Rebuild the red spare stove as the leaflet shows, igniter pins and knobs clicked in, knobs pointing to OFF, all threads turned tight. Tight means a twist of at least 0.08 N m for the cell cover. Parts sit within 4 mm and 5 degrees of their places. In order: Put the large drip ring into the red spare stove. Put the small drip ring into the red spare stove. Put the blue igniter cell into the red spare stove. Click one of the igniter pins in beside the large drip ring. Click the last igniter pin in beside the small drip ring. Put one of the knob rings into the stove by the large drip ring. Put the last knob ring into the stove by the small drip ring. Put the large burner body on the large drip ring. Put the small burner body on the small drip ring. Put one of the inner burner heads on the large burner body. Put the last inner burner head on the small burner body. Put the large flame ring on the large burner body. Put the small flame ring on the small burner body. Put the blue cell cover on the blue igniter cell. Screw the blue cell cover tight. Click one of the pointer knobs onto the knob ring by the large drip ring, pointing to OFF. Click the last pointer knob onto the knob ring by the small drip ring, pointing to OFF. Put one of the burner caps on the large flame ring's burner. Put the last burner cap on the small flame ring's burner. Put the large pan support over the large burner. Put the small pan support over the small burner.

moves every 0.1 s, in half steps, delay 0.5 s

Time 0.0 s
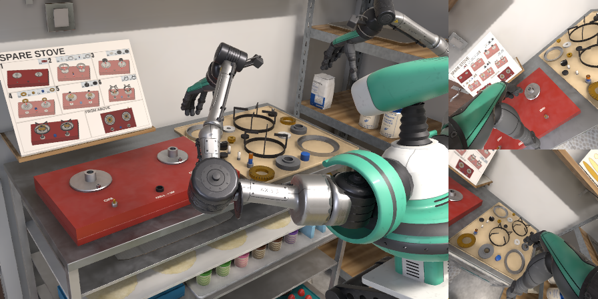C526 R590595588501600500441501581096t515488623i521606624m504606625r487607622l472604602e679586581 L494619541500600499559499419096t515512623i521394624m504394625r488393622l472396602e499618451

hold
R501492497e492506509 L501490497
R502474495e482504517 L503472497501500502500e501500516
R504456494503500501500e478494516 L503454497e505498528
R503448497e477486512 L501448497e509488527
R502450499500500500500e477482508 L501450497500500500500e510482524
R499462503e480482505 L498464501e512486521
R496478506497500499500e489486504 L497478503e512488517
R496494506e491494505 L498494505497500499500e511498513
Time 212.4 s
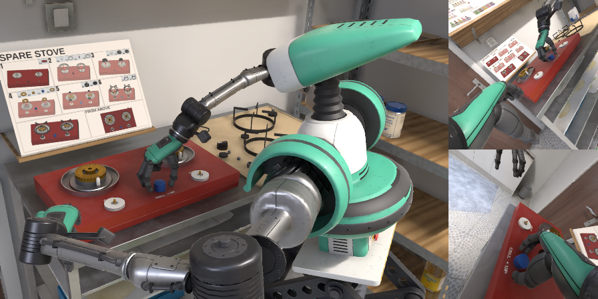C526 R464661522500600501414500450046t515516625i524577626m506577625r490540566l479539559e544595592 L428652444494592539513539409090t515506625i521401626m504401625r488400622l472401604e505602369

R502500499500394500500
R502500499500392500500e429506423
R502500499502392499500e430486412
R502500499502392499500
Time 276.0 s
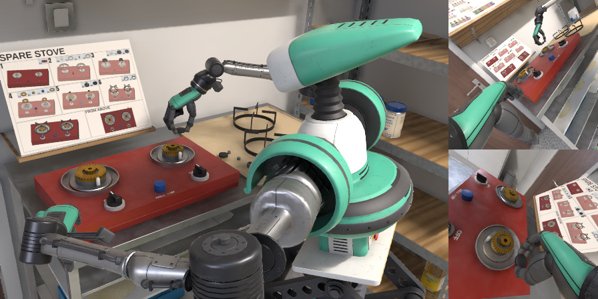C526 R470648584499600502405500470025t515526624i524565625m506566625r490543556l478542551e575609606 L428652444494592538513539409090t515506625i521401626m504401625r488400622l472401604e505601369

R423480423501508502500e417482444
R424482425501508502500e419484437
R424484425501508502500e423486429
R426490424500508500500e426488419
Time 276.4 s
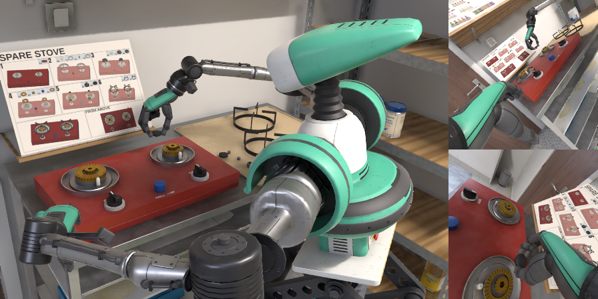C526 R453644567500600502403500476025t515526624i524565625m506566625r490543556l478542551e556606600 L428652444494592538513539409090t515506625i521401626m504401625r488400622l472401604e505601369

R424496425501506502500e431492409
R427510430501506502500e438500405
R443532445501506502500
R461546465501506502500
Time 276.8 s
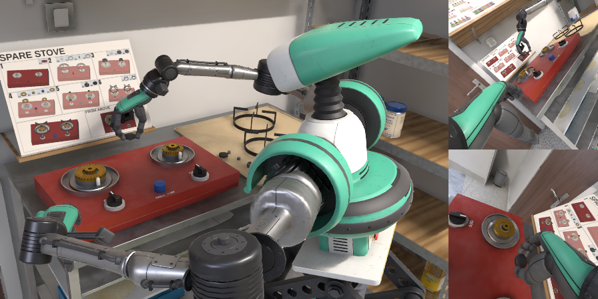C526 R436639550499600502402500481025t515526624i524565625m506566625r490543556l478542551e538601588 L428652444494592538513539409090t515506625i521401626m504401625r488400622l472401604e505601369

R480544486
R494538500
R499520503
R501506502
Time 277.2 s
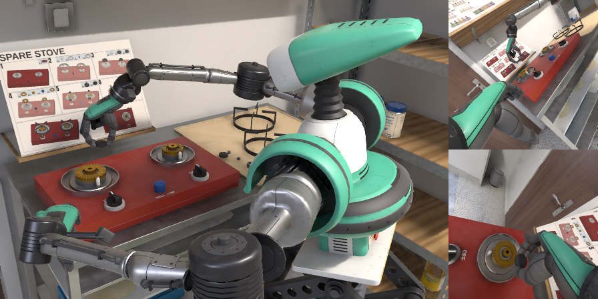C526 R420639534500600502401500487025t515526624i524565625m506566625r490543556l478542551e522600568 L428652444494592538513539409090t515506625i521401626m504401625r488400622l472401604e505601369

hold
hold
R503502501
R503508501
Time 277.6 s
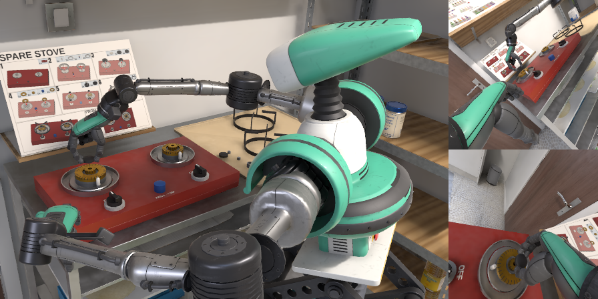C526 R414648529499600503401500489025t515526624i524565625m506566625r490543556l478542551e518604560 L428652444494592538513539409090t515506625i521401626m504401625r488400622l472401604e505601369

R502512499
R502512499
R500510500
R500508500
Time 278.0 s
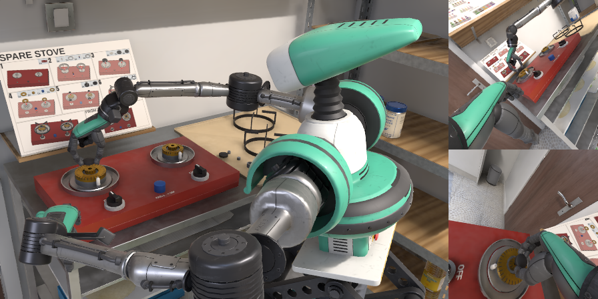C526 R414649529499600503401499489025t515526624i524565625m506566625r490543556l478542551e518605561 L428652444494592538513539409090t515506625i521401626m504401625r488400622l472401604e505601369

hold
R502502499
hold
hold
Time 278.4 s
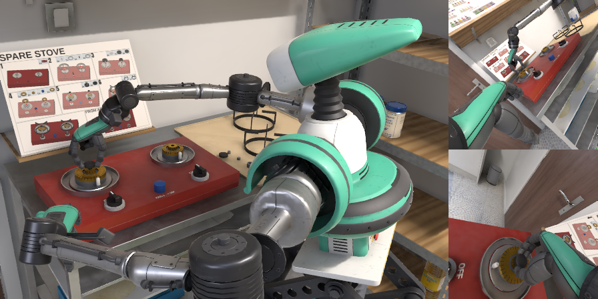C526 R415652529499600503401499489025t515526624i524565625m506566625r490543556l478542551e519606561 L428652444494592538513539409090t515506625i521401626m504401625r488400622l472401604e505601369

R500502500
R500506500t500512497i499495499m500494498
R500506500t500504499i500498499m500498499
Rt500499500i500501500m500501500
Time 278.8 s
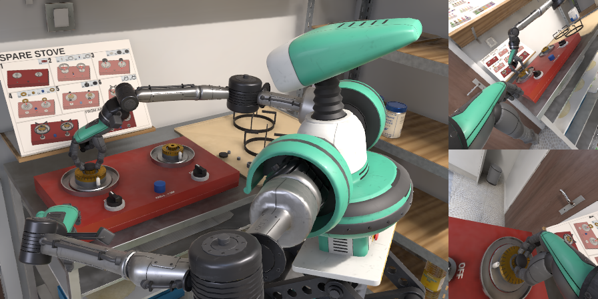C526 R415653529499600503401499489025t515526624i524565625m506566625r490543556l478542551e519606561 L428652444494592538513539409090t515506625i521401626m504401625r488400622l472401604e505601369

Rt500499500i500501500m500501500
Rt500498500i500502500m500502500
Rt500498500i500503500m500502500
Rt500495500i500506500m500506500r500499501l500499501
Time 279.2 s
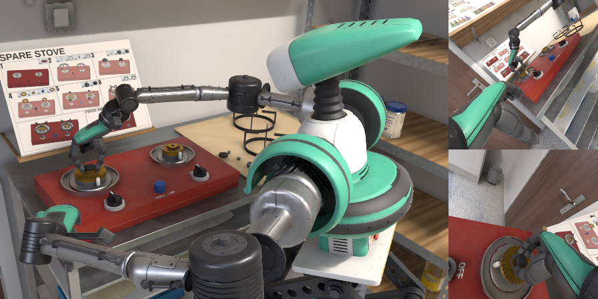C526 R415654529499600503401499489025t515526624i524566625m506566625r490543556l478542551e519607561 L428652444494592538513539409090t515506625i521401626m504401625r488400622l472401604e505601369

Rt500495500i500506500m500506500r500500503l500500503
Rr500498505l500499503
Rr500499503l501498506
R502496499i500502500r500497504
R505476502500504500500r500498504l500500503
R511458509500508500500l500500502
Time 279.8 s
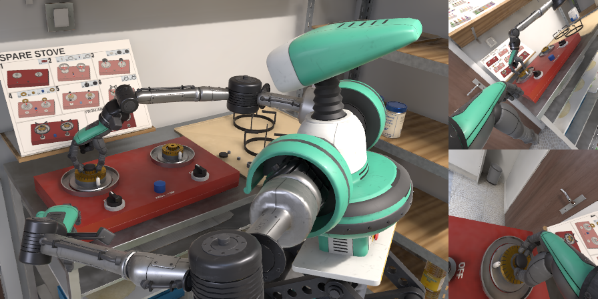C526 R415654529499600503401499489033t515522624i524570625m506570625r490543556l478541551e518607561 L428652444494592538513539409090t515506625i521401626m504401625r488400622l472401604e505601369

R534456526500514500500r500500502e524468545
R558466546500522500500
R576482561499526498500r500501501
R584494567499528498500r500501501
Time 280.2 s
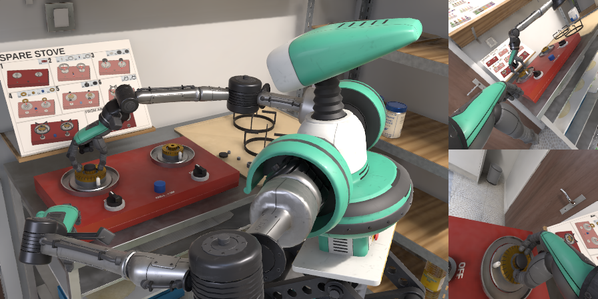C526 R415654529499600503401499489041t515519624i524574625m506575625r490541561l479539557e519607561 L428652444494592538513539409090t515506625i521401626m504401625r488400622l472401604e505601369

R586502568499528498500e566488577
R586506566499528498500e567492568
R586508566499528498500e569498561
R586508568499528498500e574498555
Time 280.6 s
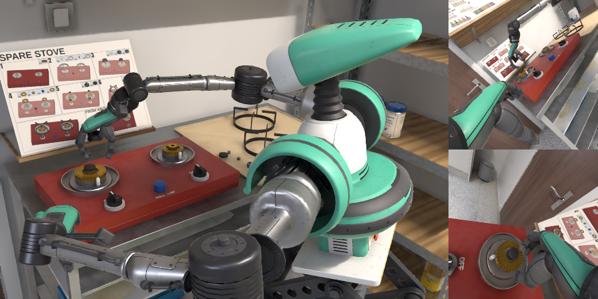C526 R422646535499600503400499500042t515518624i524576625m506575625r490539565l478539559e523601571 L428652444494592539513539409090t515506625i521401626m504401625r488400622l472401604e505601369

R587508570499528496500e576500550
R586506568499528496500e576502544
R586508568499528498500e578500537
R586506568499530498500
